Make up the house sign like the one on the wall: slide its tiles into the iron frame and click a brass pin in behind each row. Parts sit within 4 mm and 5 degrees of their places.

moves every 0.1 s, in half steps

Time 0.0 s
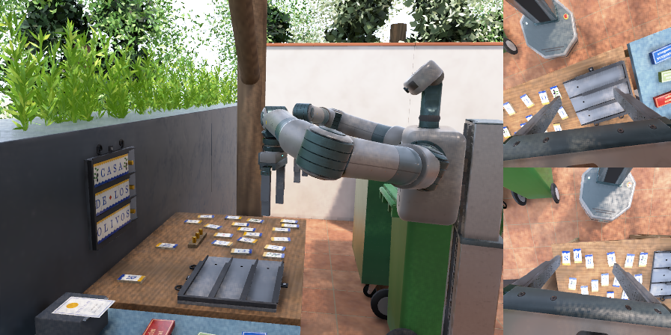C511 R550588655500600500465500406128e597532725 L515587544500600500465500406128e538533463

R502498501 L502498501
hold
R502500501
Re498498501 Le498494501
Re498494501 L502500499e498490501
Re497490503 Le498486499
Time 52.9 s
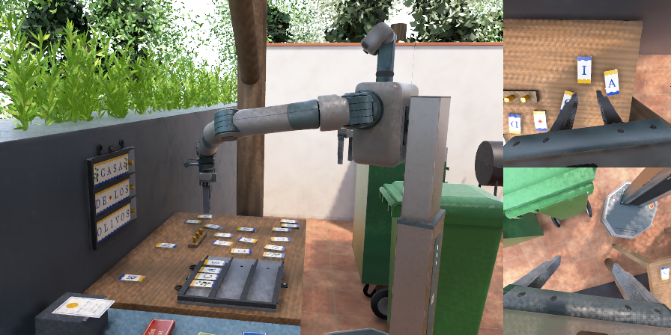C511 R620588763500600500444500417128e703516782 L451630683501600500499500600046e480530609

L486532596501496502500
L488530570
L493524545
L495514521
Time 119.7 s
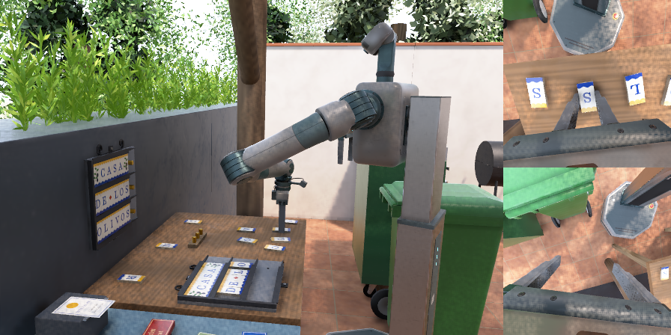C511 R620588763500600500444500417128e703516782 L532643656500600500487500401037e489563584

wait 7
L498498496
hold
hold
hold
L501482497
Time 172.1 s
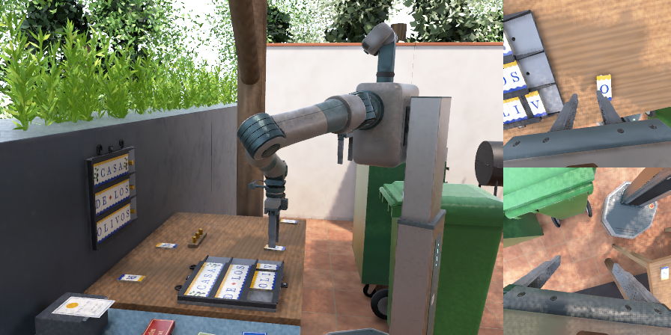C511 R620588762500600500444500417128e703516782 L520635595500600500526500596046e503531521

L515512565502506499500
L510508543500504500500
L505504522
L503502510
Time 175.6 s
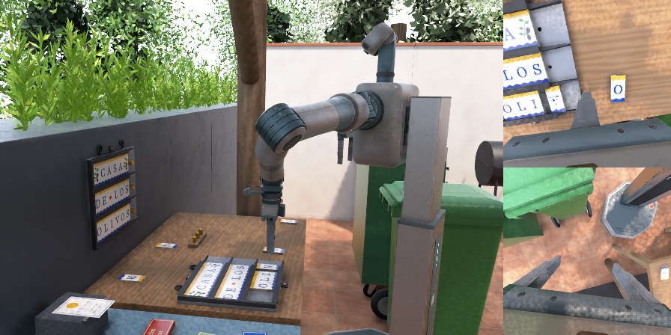C511 R620588763500600500444500417128e703516782 L516636579500600501518499598000e517524506

L503490505500502500540
L505484518498504501536
L511488549498506501500
L517496577498508501500
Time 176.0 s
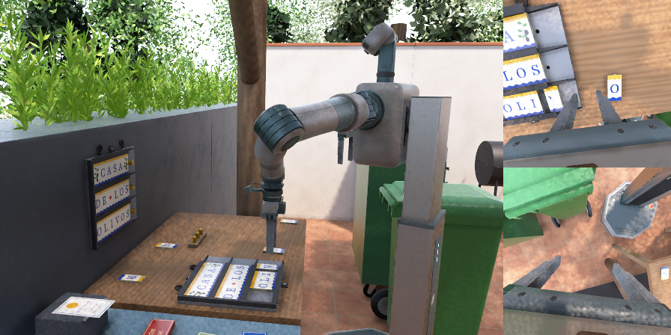C511 R620588762500600500444500417128e703516782 L517634582500600500520500598046e514525508

L520506591500510500500
L519512585500508500500
L515512565
L511510542500504500500
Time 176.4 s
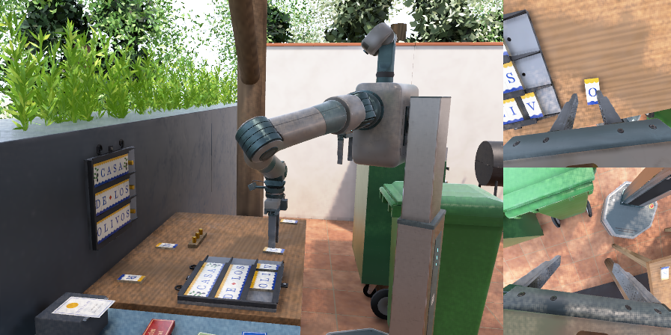C511 R620588763500600500444500417128e703516782 L520636597500600500525500597046e503533522

L507506521
hold
hold
hold
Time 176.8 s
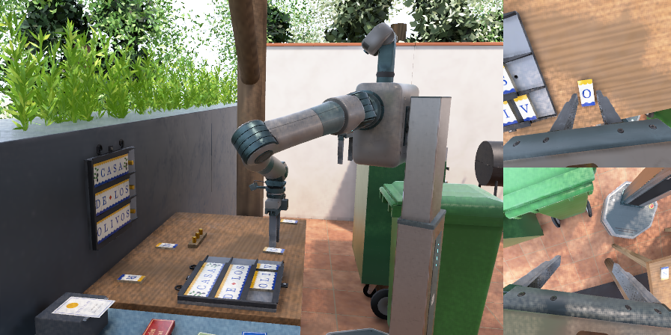C511 R620588762500600500444500417128e703516782 L520637600500600499526501597046e501535525

L499510498
L498520496502502499500
L498528496
L499528498
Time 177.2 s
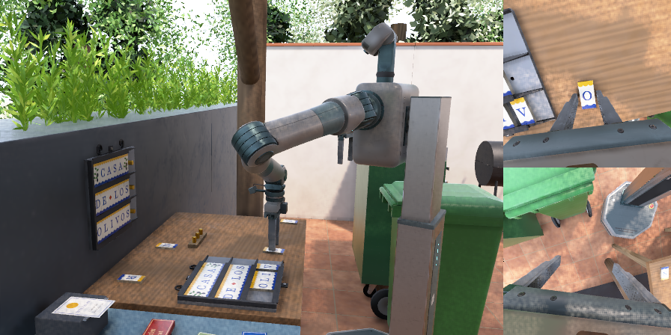C511 R620588762500600500444500417128e703516782 L520640599500600500527500596046e501536525

L500522500
L502516499
L502508499
hold
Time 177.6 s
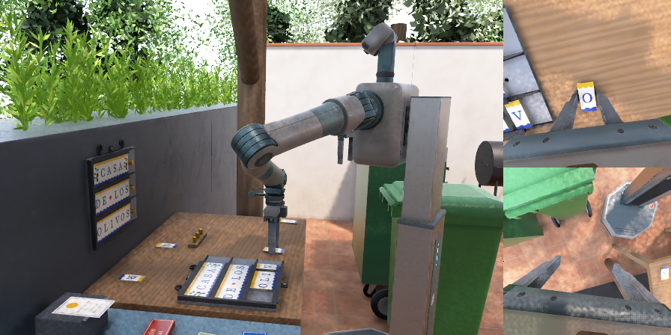C511 R620588763500600500444500417128e703516782 L520643599500600500527500596046e501538526

hold
L502498499501500502460
L502498499500500500460
L502498499500500500460
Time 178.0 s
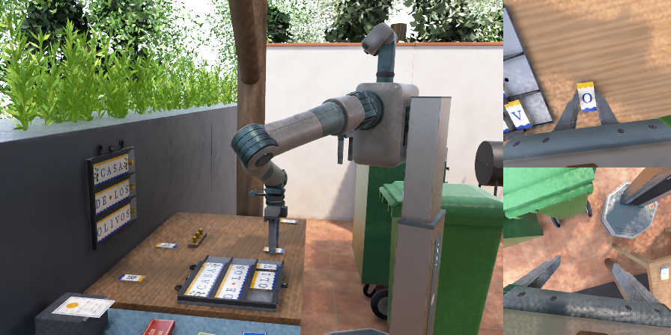C511 R620588762500600500444500417128e703516782 L520643599500600500527500596037e501538526

hold
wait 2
L501484497
L500470496
L496452477500498500500
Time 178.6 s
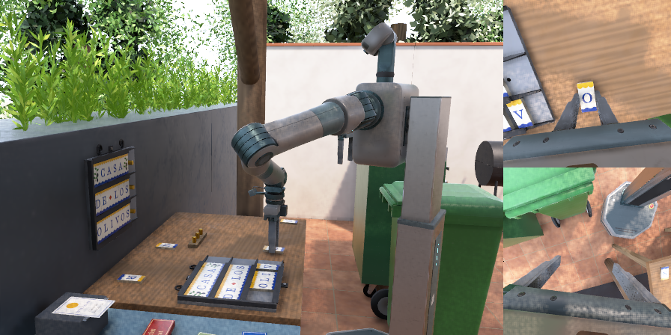C511 R620588762500600500444500417128e703516782 L520641599500600500527500596037e501537525

L493446454500496500500
L489460422500490500500
L485484401500486500500
L484504399500486500500
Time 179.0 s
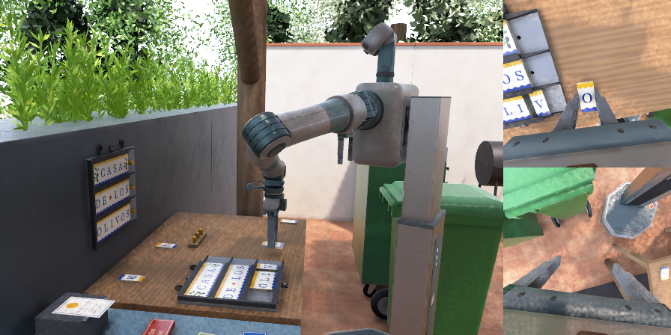C511 R620588762500600500444500417128e703516782 L518634588500600500522500597037e510528513

L483514411500488500500
L489512433498492501500
L493510454498494501500
L498504476
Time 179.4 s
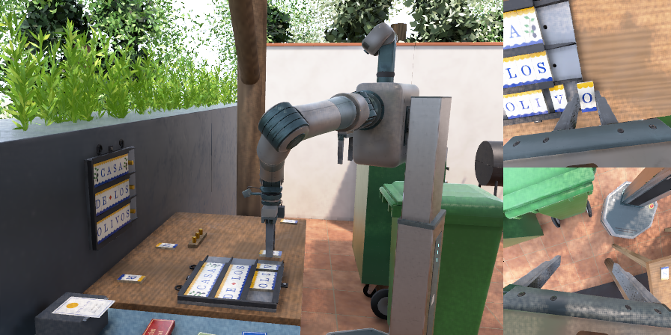C511 R620588762500600500444500417128e703516782 L516636575500600500516500599037e519522504

hold
hold
hold
L501508493
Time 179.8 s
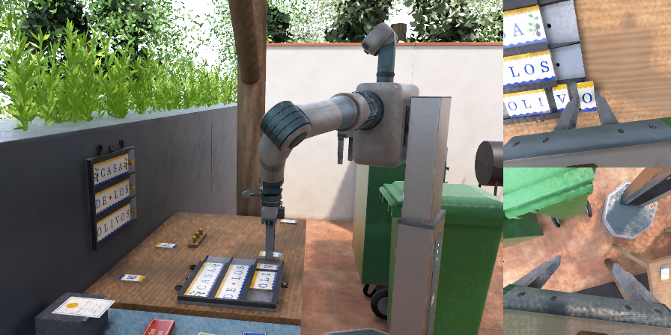C511 R620588762500600500444500417128e703516782 L515637574500600500516500599037e520522504

L499516485500498500500
L497520474
L496516463
L494508455
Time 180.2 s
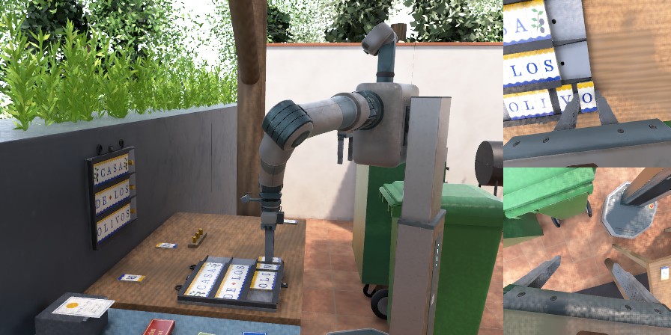C511 R620588762500600500444500417128e703516782 L515640569500600500515500599037e521521503

L492502447
L493500445
L494500447
L494498455
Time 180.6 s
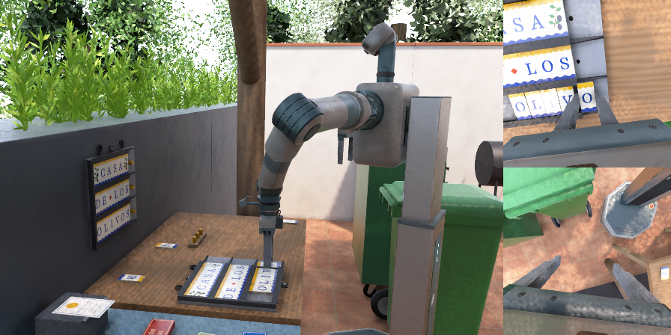C511 R620588762500600500444500417128e703516782 L513640560500600500515500599037e526517499

Re497500499 L495498466500500500510e525490484
L498498480500500500509
hold
hold
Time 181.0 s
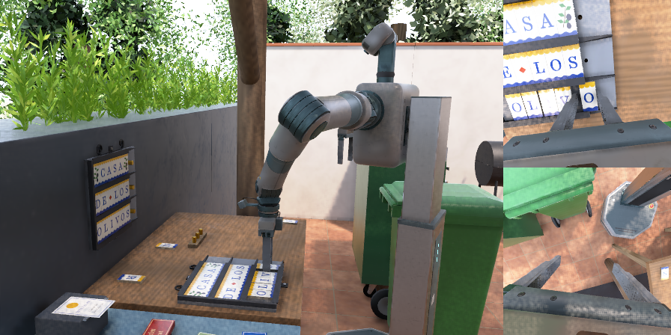C511 R620588762500600500444500417128e703516782 L513640557500600500515500599046e530516496

hold
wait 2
L503482501
L504466507
L509460538
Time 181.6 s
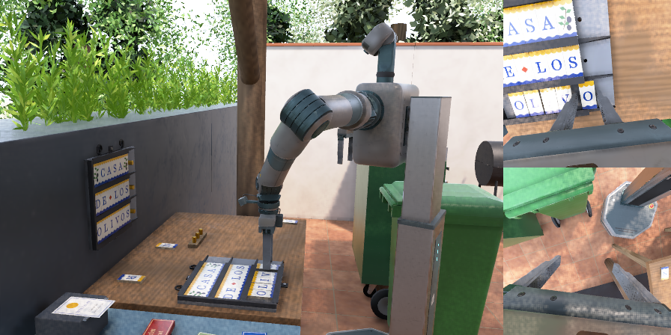C511 R620588762500600500444500417128e703516782 L513637558500600500515500599046e531515496

L518466575500502500500
L524480607
L530490625500502500500
L531496631500502500500
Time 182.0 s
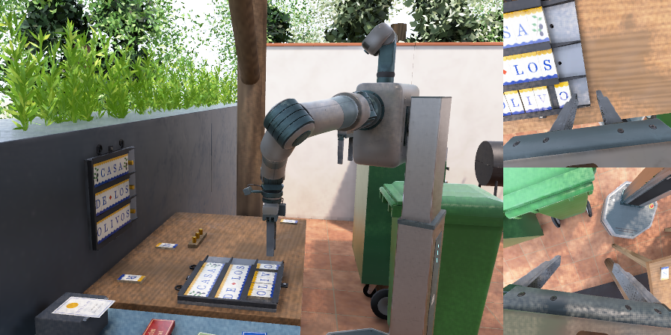C511 R620588762500600500444500417128e703516782 L517634576500600500516500599046e521521502

L533498632
L535498631500504500500e395568612
L533498632e397566629
L533498632e405564639
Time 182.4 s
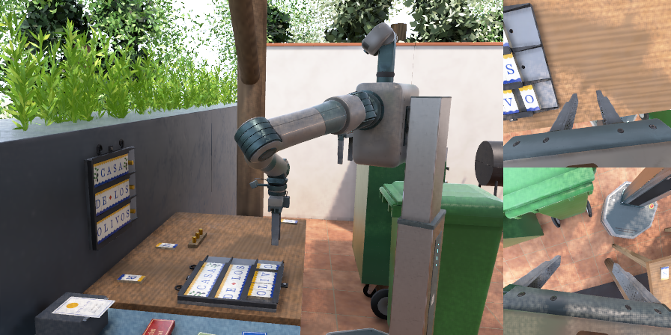C511 R620588762500600500444500417128e703516782 L522634600500600500518500598046e503533521

L532500630502502499500e419562644
L532498630502504499500
L532498630
L533498632
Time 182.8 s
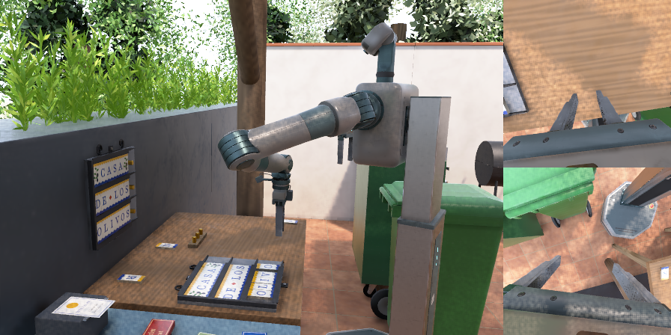C511 R620588763500600500444500417128e703516782 L528634623500600500519500598046e490544548

L533498632501502502500
L532498633501502502500
L532498630500504500500
L532498630
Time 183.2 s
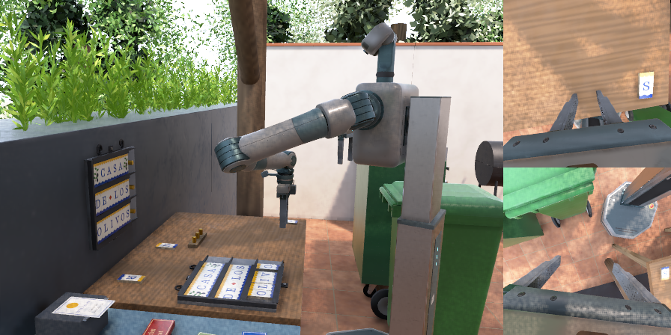C511 R620588763500600500444500417128e703516782 L533634647500600499521501598046e484552576

L532498629502504499500
L532500630
L531504627503502501500e517512636
L528508619503502501500
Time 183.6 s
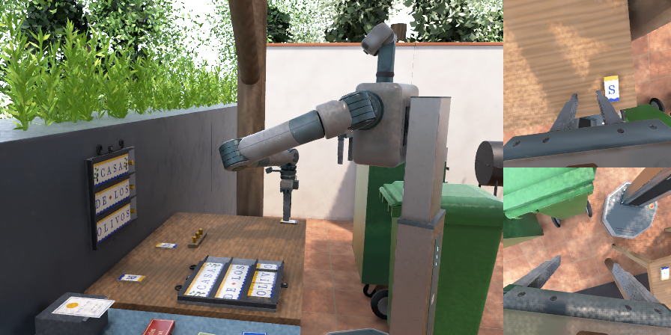C511 R620588763500600500444500417128e703516782 L539634670500600500522500597046e486556602

L525512605
L520512578
L513510552
L507506526
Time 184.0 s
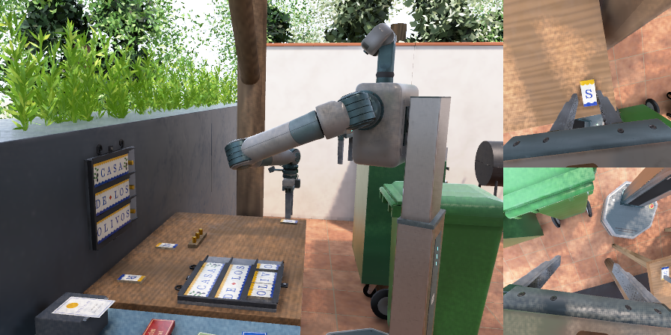C511 R620588763500600500444500417128e703516782 L542636684500600500523500597046e490557617

hold
hold
hold
L501508497500502500500
L500520496
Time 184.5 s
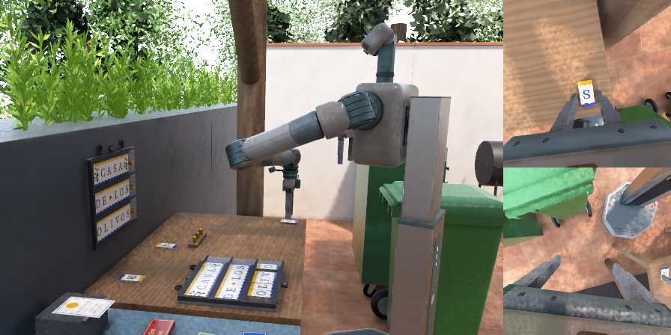C511 R620588763500600500444500417128e703516782 L542637685500600500523500597046e490558618

L500528496
L500528496
L499522498
L499516498
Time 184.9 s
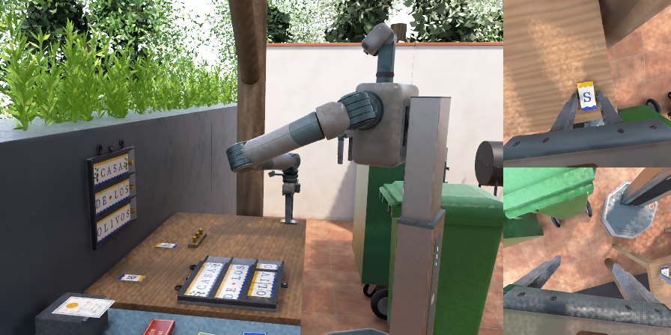C511 R620588763500600500444500417128e703516782 L542642684500600500524500597046e491560617

hold
hold
hold
L501498497500500500460
L501498497500500500460
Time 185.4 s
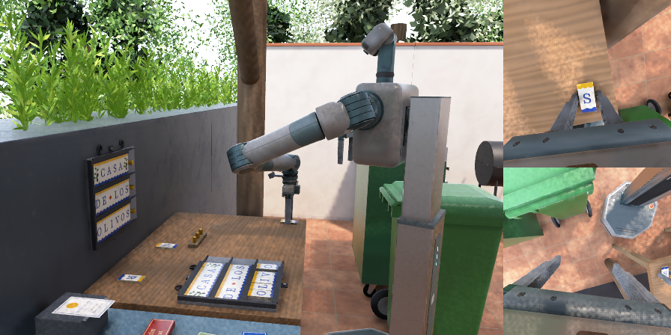C511 R620588763500600500444500417128e703516782 L542643684500600500524500597046e492561617

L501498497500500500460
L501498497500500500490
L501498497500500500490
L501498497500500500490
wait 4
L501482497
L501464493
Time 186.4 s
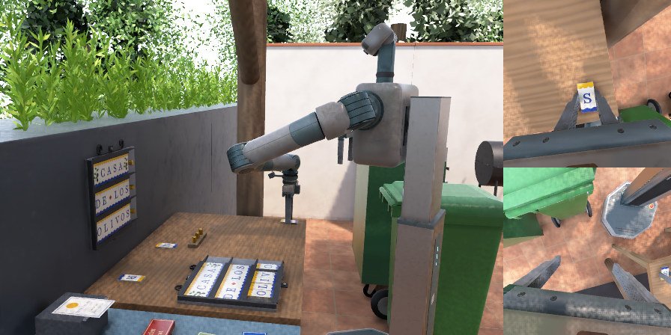C511 R620588763500600500444500417128e703516782 L542643684500600500524500597037e492561618

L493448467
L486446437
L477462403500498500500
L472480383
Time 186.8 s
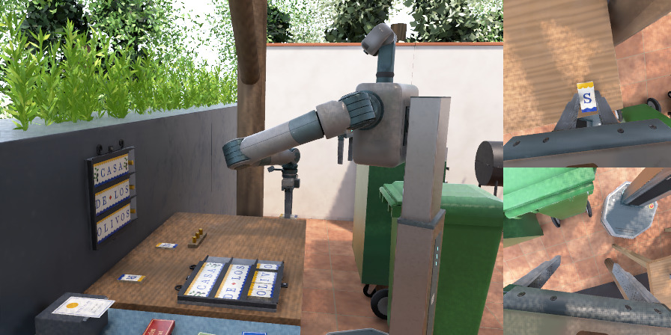C511 R620588763500600500444500417128e703516782 L540634676500600500523500597037e487556609

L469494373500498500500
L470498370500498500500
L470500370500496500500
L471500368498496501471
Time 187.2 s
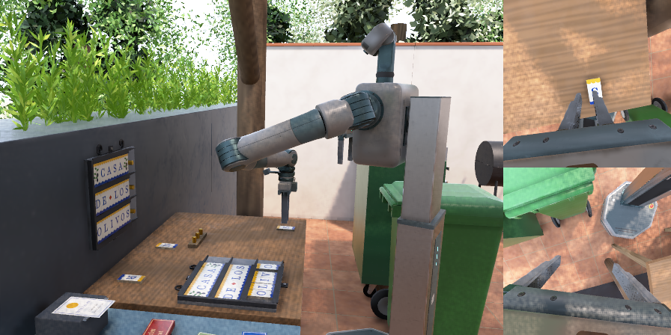C511 R620588763500600500444500417128e703516782 L534633653500600501522499598027e484553586

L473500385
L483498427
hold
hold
